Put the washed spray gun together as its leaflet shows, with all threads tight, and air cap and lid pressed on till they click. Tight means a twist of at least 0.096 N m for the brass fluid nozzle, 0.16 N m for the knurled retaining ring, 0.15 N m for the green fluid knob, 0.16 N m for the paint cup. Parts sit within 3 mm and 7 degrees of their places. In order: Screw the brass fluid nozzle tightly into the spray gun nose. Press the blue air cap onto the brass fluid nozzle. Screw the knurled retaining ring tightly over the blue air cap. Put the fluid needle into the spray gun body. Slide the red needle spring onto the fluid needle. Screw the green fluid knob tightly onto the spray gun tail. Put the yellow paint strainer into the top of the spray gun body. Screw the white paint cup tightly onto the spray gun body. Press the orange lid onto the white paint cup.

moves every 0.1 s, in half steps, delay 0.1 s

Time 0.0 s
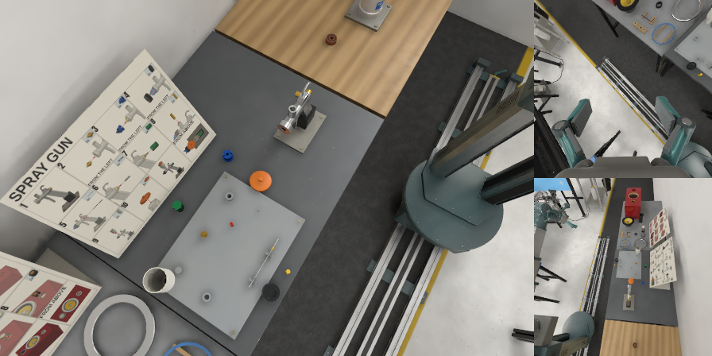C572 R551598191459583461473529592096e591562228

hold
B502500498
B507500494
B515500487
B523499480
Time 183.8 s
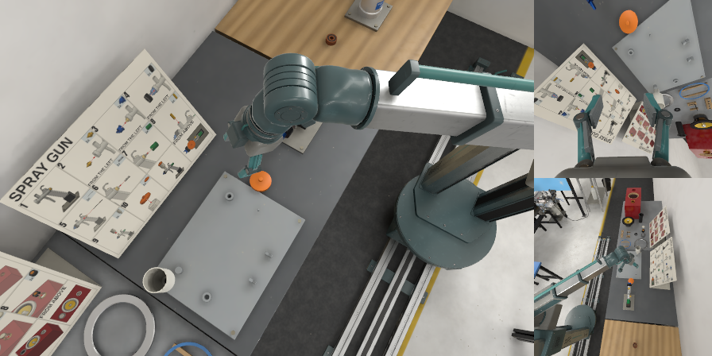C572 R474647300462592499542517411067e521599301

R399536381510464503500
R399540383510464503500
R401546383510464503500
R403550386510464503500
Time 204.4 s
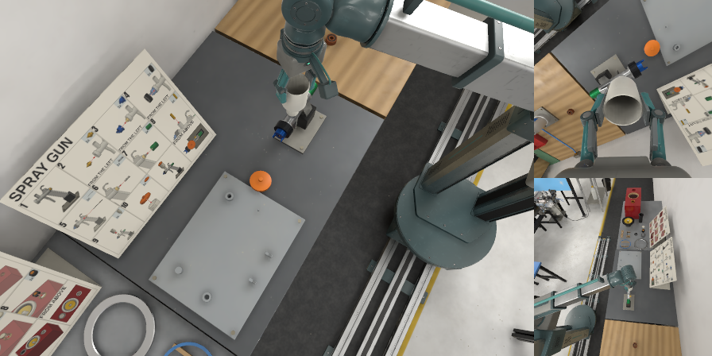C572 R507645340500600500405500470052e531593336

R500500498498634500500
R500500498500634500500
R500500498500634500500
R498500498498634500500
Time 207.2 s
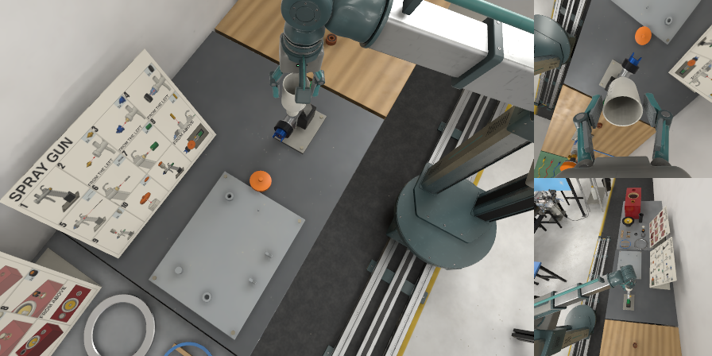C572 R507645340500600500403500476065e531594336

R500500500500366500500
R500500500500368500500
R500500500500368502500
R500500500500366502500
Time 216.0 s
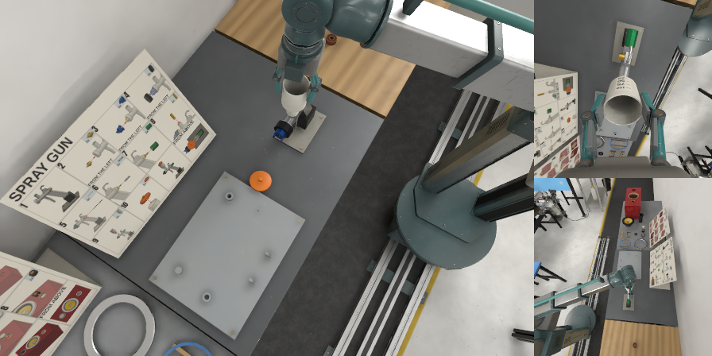C572 R507645340500600500590500457053e531594336

R500500500500628500500
R500500500500632500500
R500500500500632500500
R500500500500632500500
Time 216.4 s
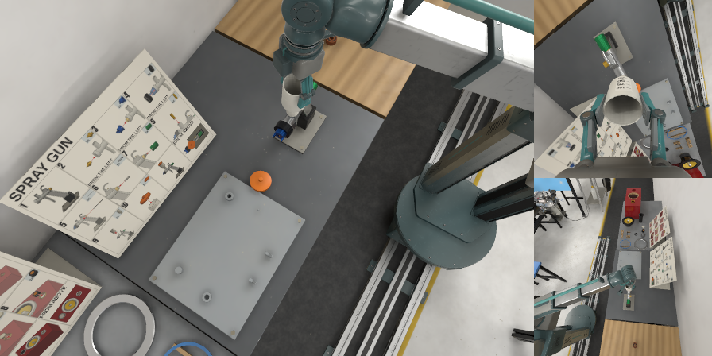C572 R507645340500600500534500406053e531594336

R500500498500632500500
R500500498498632500500
R500500498498632500500
R500500498498632500500
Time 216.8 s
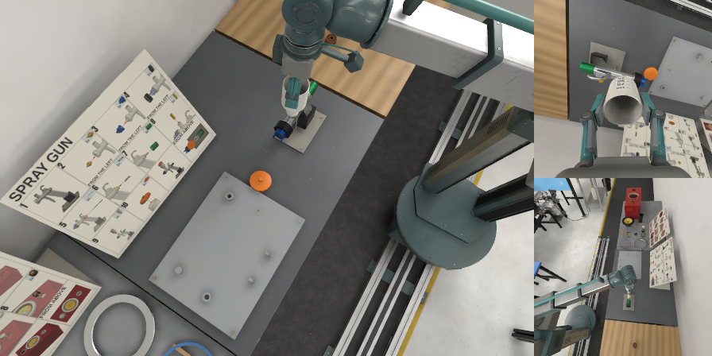C572 R507645340500600500457500410053e531594336

R500500498498632500500
R500500498498632500500
R500500498498632500500
R500500498498632500500
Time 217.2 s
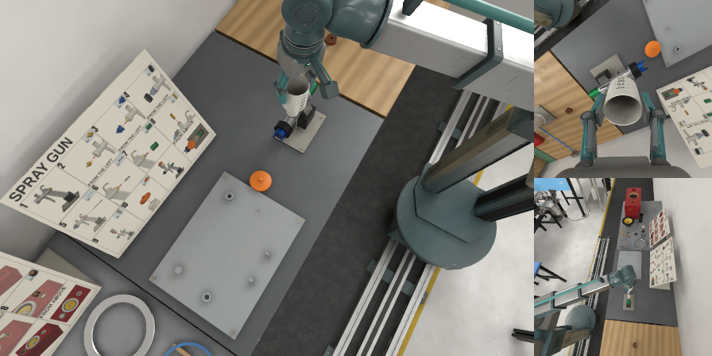C572 R507645340500600500406500467053e531594336

R500500498498632500500
R500500498500632500500
R500500498500632500500
R500500498500620500500
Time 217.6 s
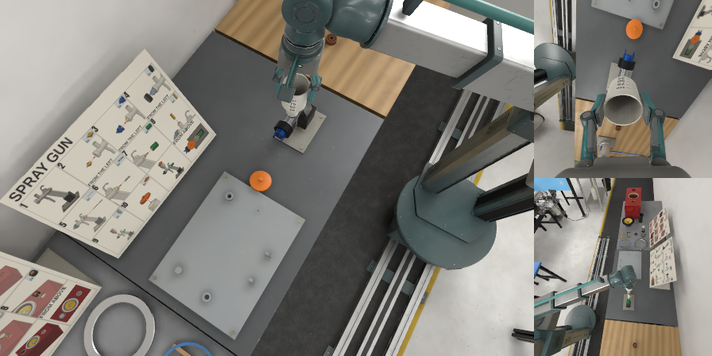C572 R507645340500600500410500544053e531594336

R498500498500606500500
R498500498500586500500
R498500498500572500500
R498500498500554500500
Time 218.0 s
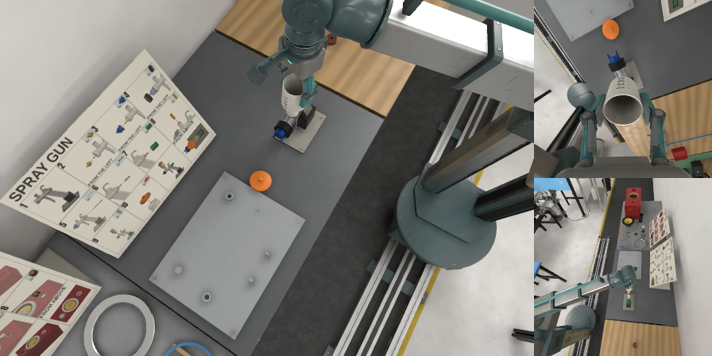C572 R507645340500600500448500585053e531594336

R498500498500542500500
R498500498500526500500
hold
hold
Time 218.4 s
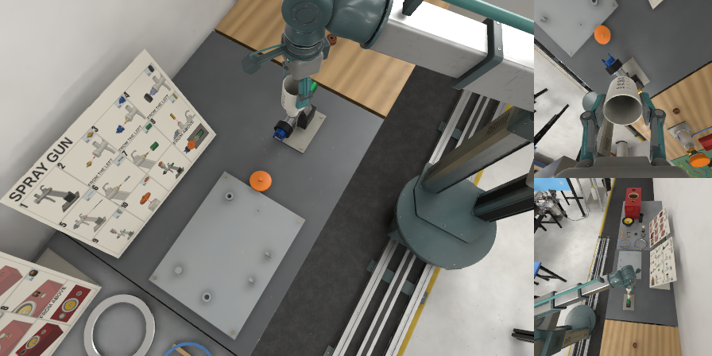C572 R507645340500600500464500593053e531594336

hold
R498500498500502500514
R498500498500502500512
hold
hold
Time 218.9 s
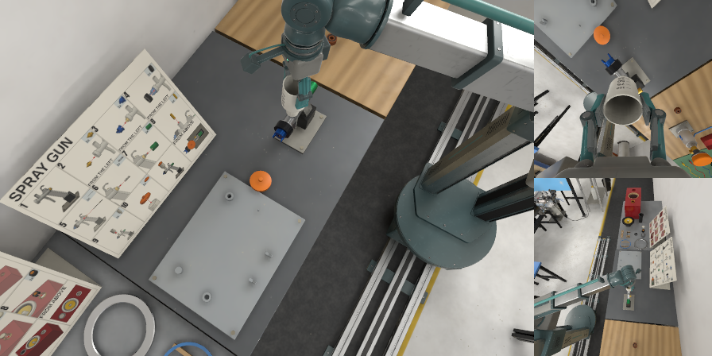C572 R507645340500600500465500594060e531594335

hold
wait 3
R500494500
R500484500
R500468500500498502500
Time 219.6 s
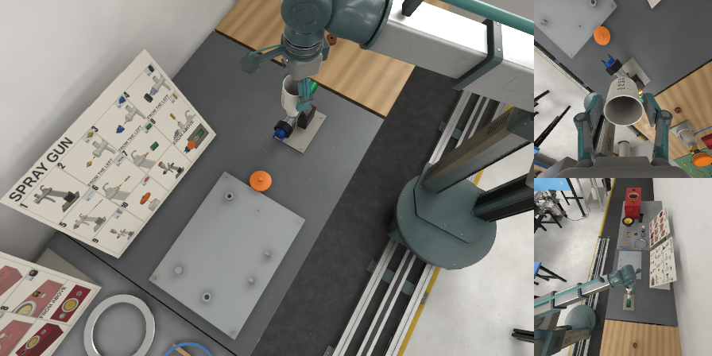C572 R507645340500600500465500594065e531593335

R500452498501496506495
R499438494502488512500
R496434485505478521488
R492444473510466532500
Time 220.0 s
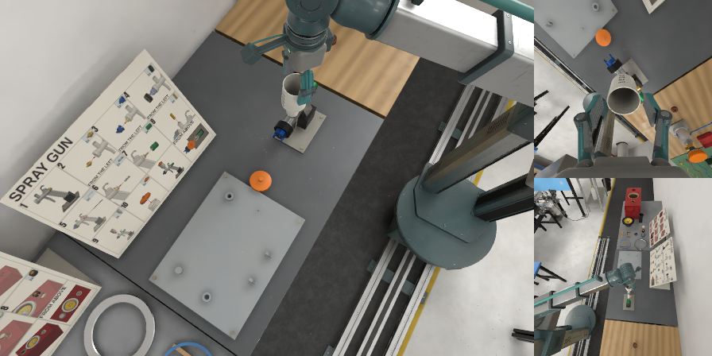C572 R507635339494600501460496591053e534585334

R489466460513454538492
R487502448517442537500
R484540439520432531490
R483578435521426521500
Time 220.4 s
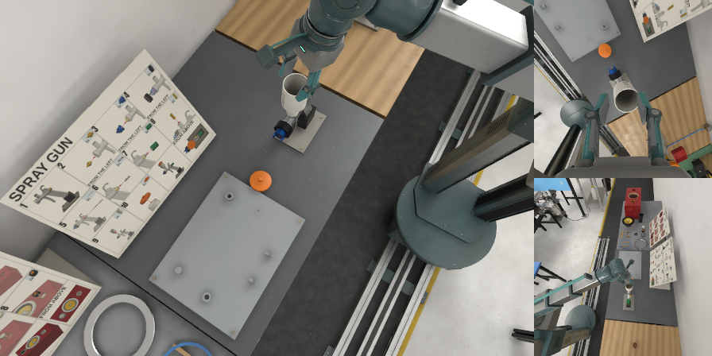C572 R505633331472596504436478573040e544586325

R481602433523422511490
R481618437524420503500
R480628441527420498494
R479632451529420492500
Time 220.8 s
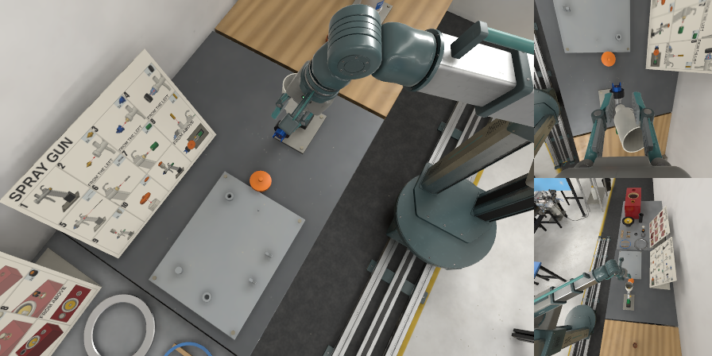C572 R502649321466594503413468538029e545604316

R480632457532422490500
R478628467532422488500
R480626473534422487500
R478620481536424487500
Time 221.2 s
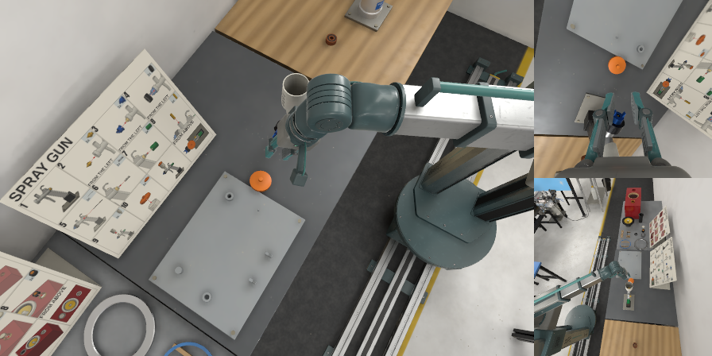C572 R498672314470595506405471488026e539622309

R478616487536424491503
R479606493533430495500
R480594497529436496500
R484572502521450497500
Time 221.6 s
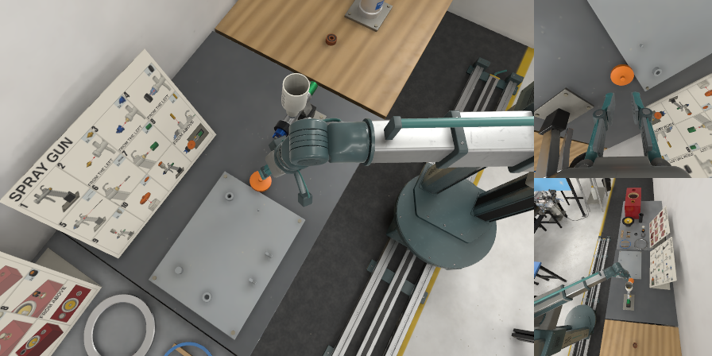C572 R494692311471595513420483443029e535639304

R488552502514464498496
R492532503508480501500
R496518501504490501500
R498508502
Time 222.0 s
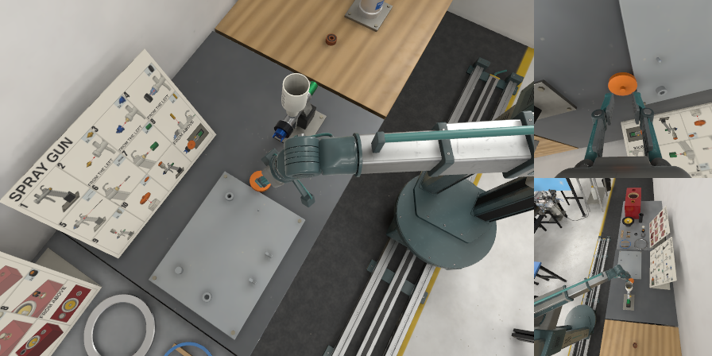C572 R492701312468594515433489426026e535646304

hold
hold
R500500500
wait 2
R498506502
R495512503500498500500
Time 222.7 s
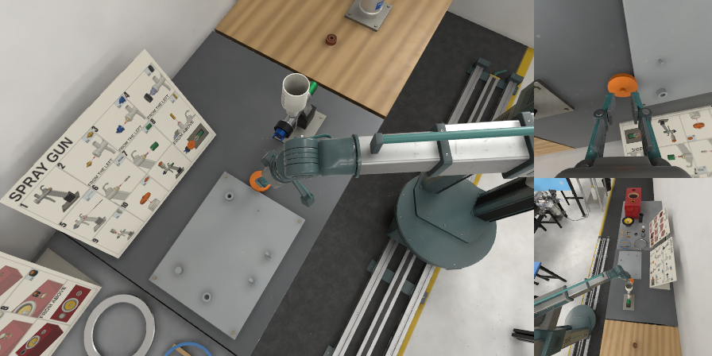C572 R492702312468594515434489426026e534646304

R493520505500498498500
R491526505498498498500
R491526505
R491524505
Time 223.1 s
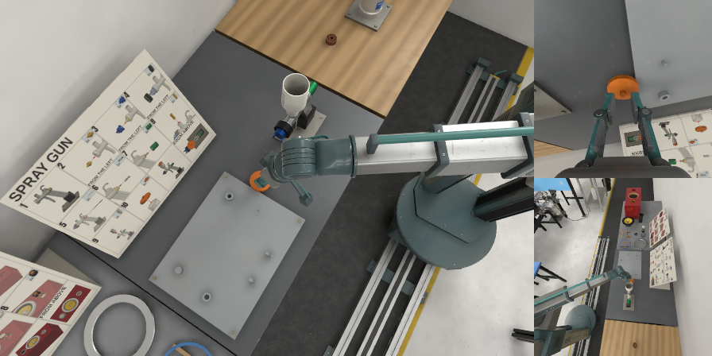C572 R490705313469594514434490425025e533649305

R495516503
R498510502
hold
hold
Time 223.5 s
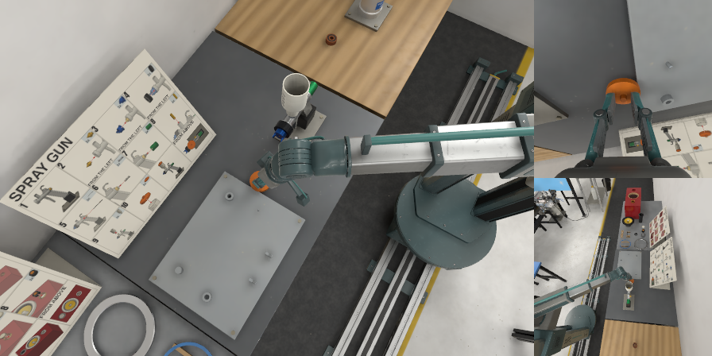C572 R490708313469594514434490425026e532651306

R500500500500500500475
hold
hold
hold
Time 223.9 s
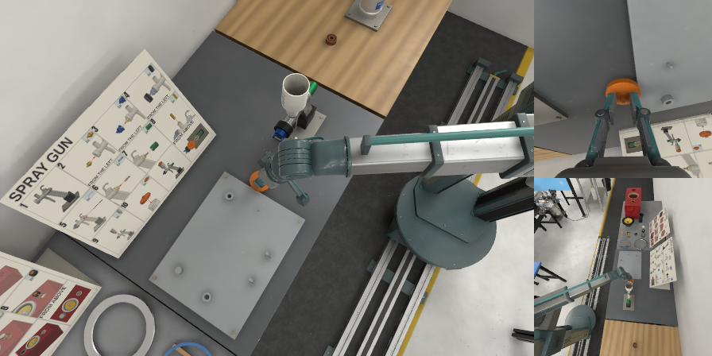C572 R490708313469594514435490425011e532651306

hold
hold
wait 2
R500494498
R502484498
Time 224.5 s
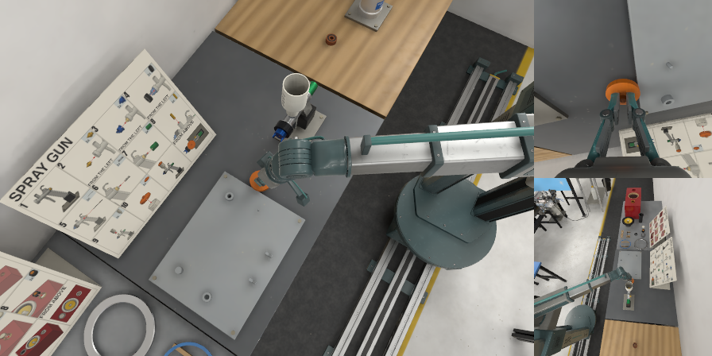C572 R490708313469594514435490425011e532651306

R513466492500498500500
R528450486500496500500
R550430477498492502500
R569414471498488502500
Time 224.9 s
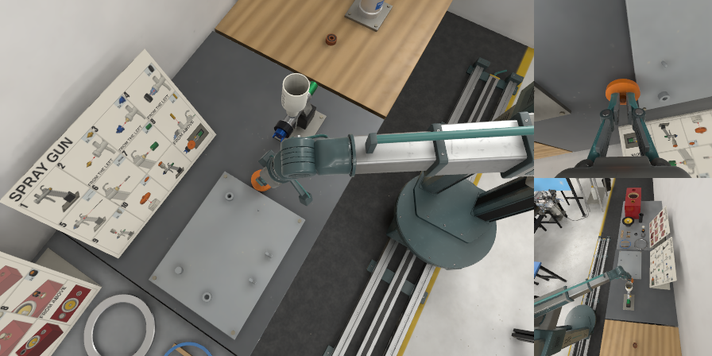C572 R492702312469594513436490424011e536644304

R585400469496484501500
R593390471496482501500
R592380478496482501500
R588374488498484502500
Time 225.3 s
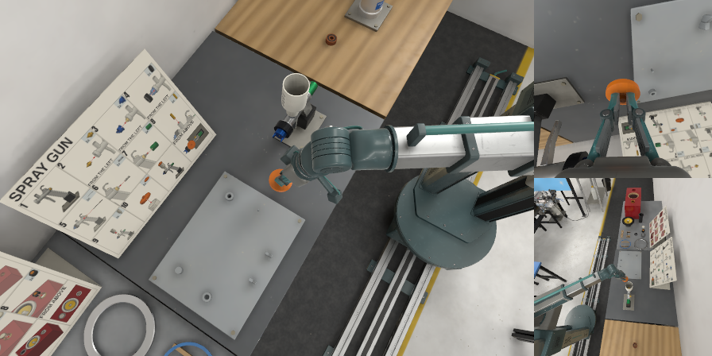C572 R509682306467594508444487418011e553629303

R581368501500484502500
R571366514502484500500
R561362527504482499500
R549362537506482497500
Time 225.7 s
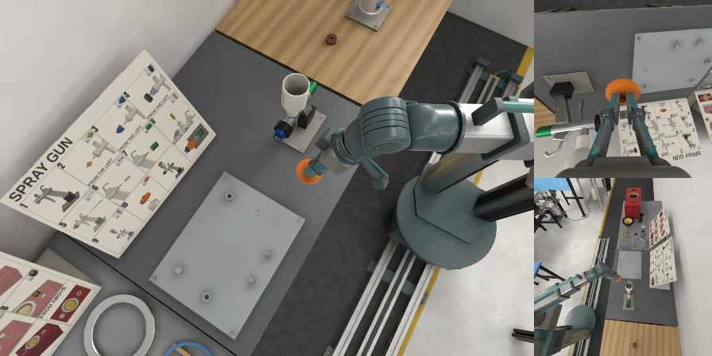C572 R521661307465594505452486414011e566609305

R533362553508482497500
R517366565508482497500
R493378580510480497500
R469396591512478498500
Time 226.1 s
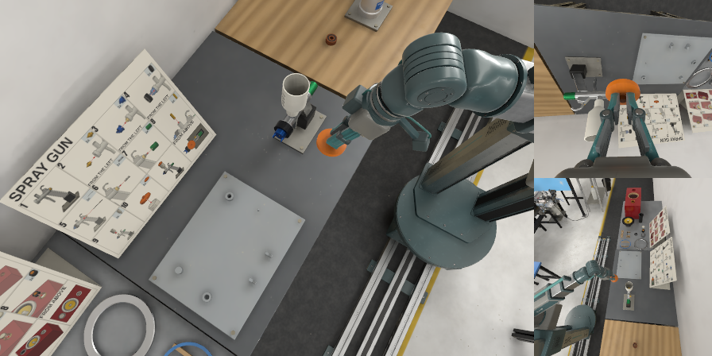C572 R527638316466594505461491408011e569590314

R444424597512478498500
R424452596510478497500
R420482584508482497500
R428502567508486499500
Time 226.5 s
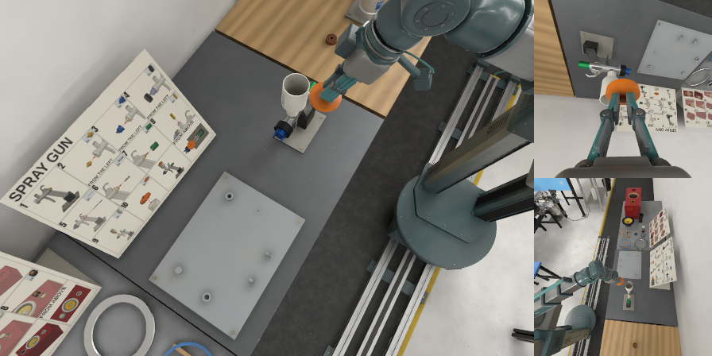C572 R517625332467594506474497403011e557580327

R449512545506490501500
R468512526
R484510512
hold
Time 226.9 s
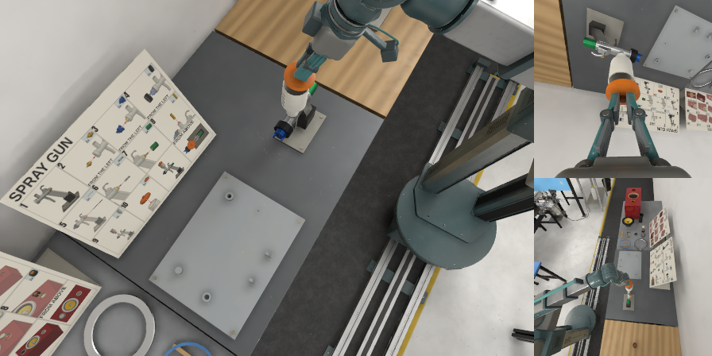C572 R509626340466594507480500402011e551582332

hold
hold
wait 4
R502504500
R502506500
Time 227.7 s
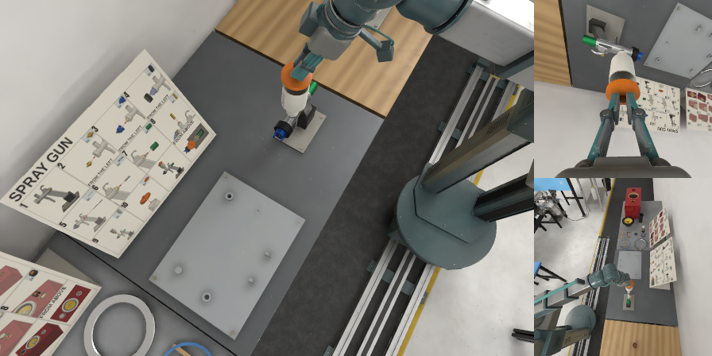C572 R508627340466594507480500402011e551582331

R502510500
R502512500
R502512500
R500512500
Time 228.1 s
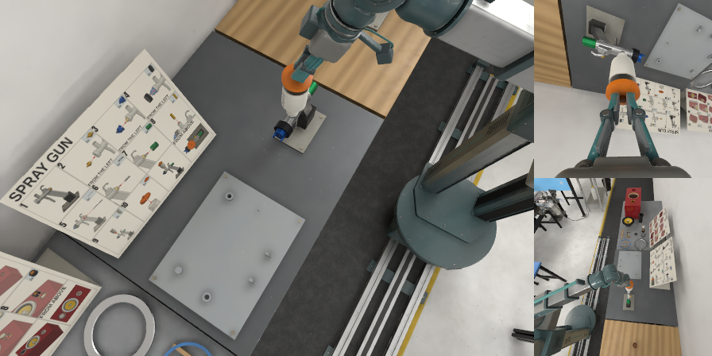C572 R509629340466594507480500402011e551584332

R500512500
R500512500
R500514500
R500514500
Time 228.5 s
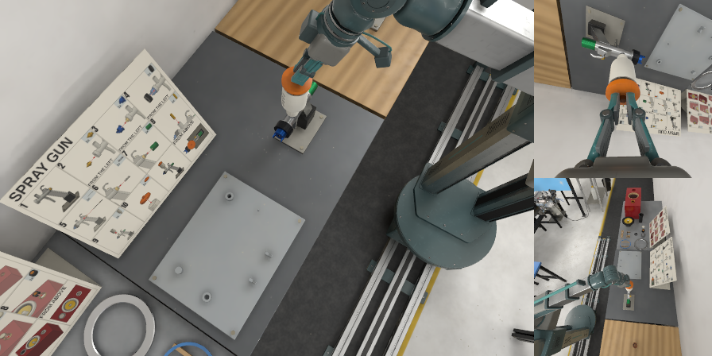C572 R509631340466594507480500402011e551586332

R500514500
R502512500
R502512500
R500514500
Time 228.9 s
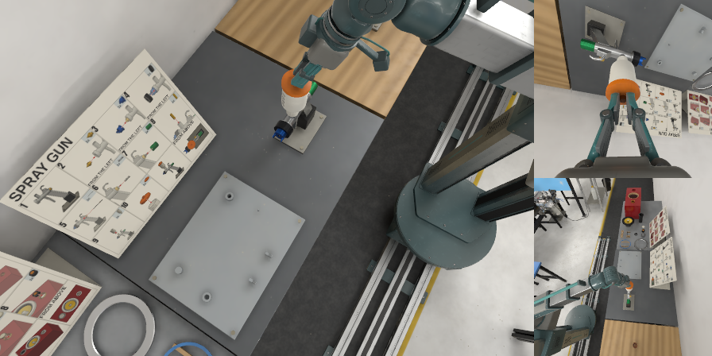C572 R509634340466594507480500402011e551588332

R500514500
R500514500
R500514500
R500516500
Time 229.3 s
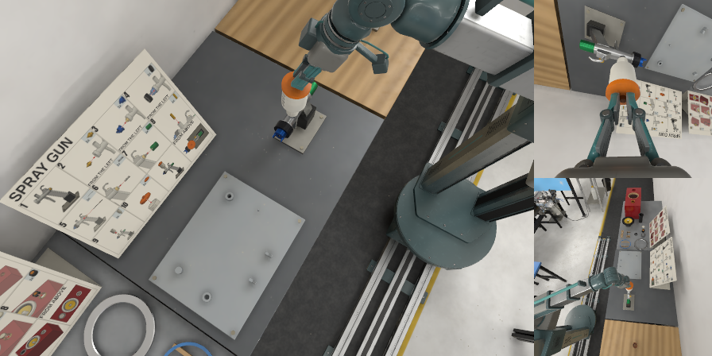C572 R509635340466594507480500402011e552589331

R500516500
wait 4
R500508500
R502500502
R502498502
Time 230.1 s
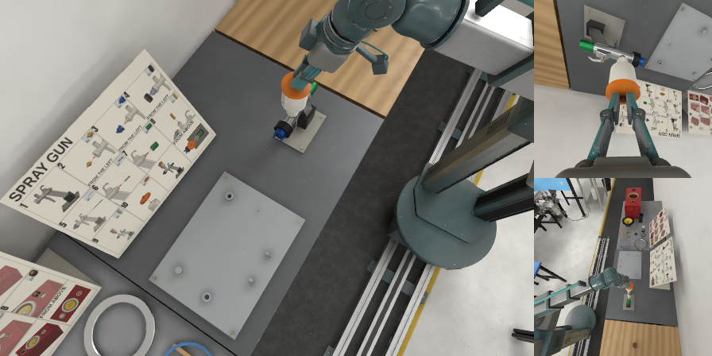C572 R509635340466594507480500402011e552589332

hold
hold
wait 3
R502502500500500498514
hold
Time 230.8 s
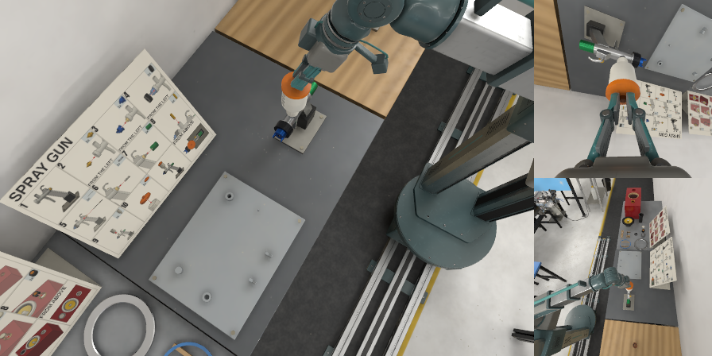C572 R509635340466594507480500402011e551589332

hold
R500502500500500500500
hold
hold
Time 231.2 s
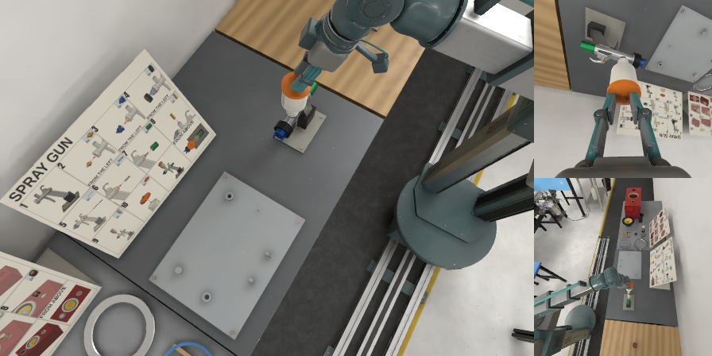C572 R509635340466594507480500402025e551589332

hold
hold
R500496500
R502488498500500500507
R510474499
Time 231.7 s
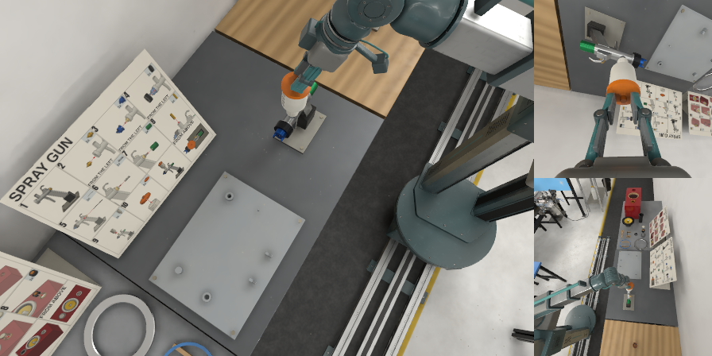C572 R509634340466594507480500402025e551588332

R519462497500500500518
R529448496
R537438493500500500517
R542434492
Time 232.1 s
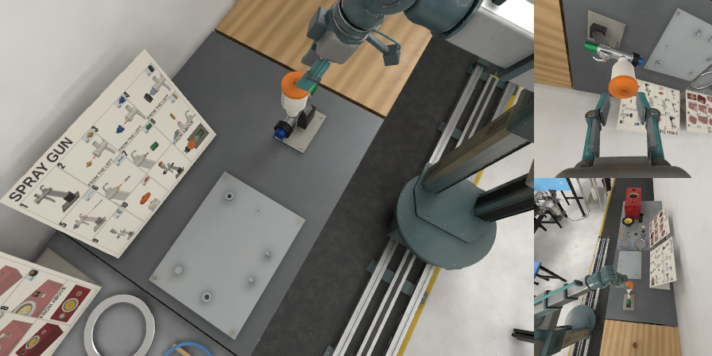C572 R514625339466594507480500402053e555581331

R544438492498500498511
R535448493
R527460494
R517476496
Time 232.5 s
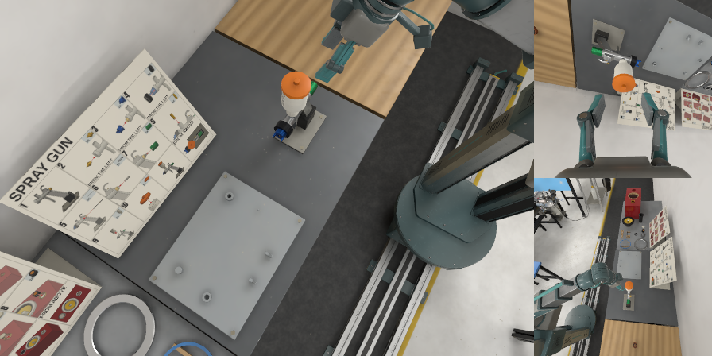C572 R520616338467594506480500402059e561573330

R510486497
hold
R500498500500500500504
hold
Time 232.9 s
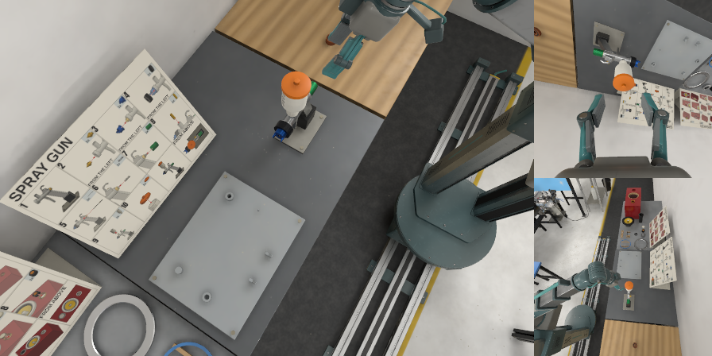C572 R521615338467594506480500402059e562572330

hold
hold
R500500500500500500497
hold
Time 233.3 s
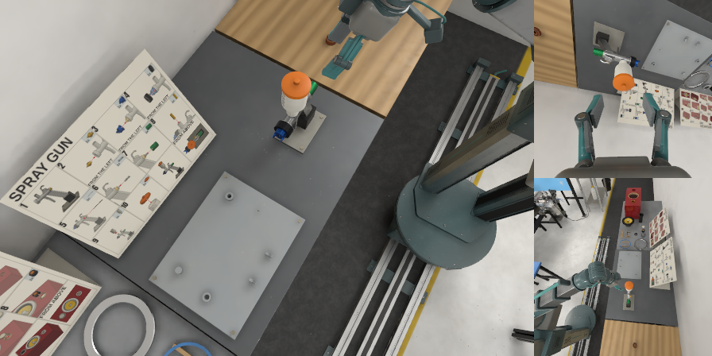C572 R521615338467594506480500402063e562572330

hold
hold
hold
hold
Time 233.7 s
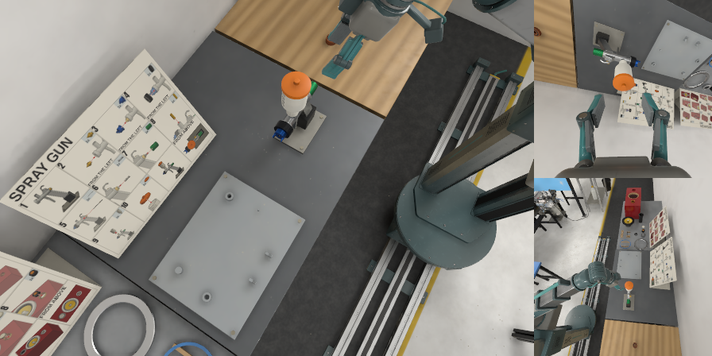C572 R521615338467594506480500402060e562572330

hold
hold
hold
hold
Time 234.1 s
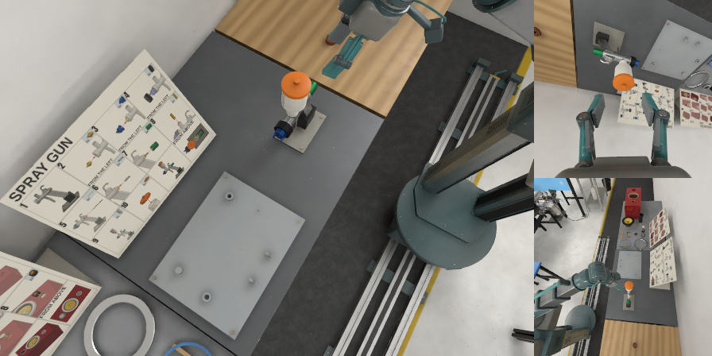C572 R521615338467594506480500402060e562572330

hold
hold
hold
hold
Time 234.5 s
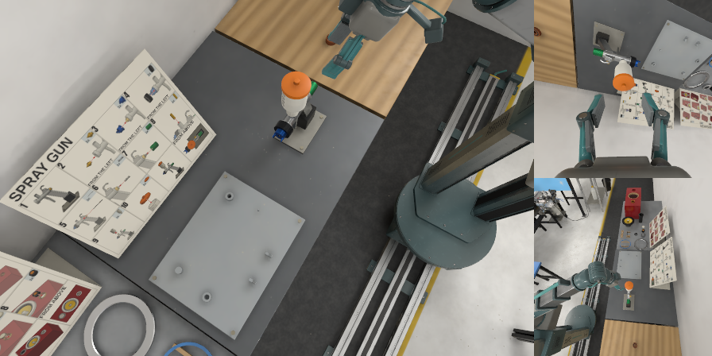C572 R521615338467594506480500402060e562572330

done
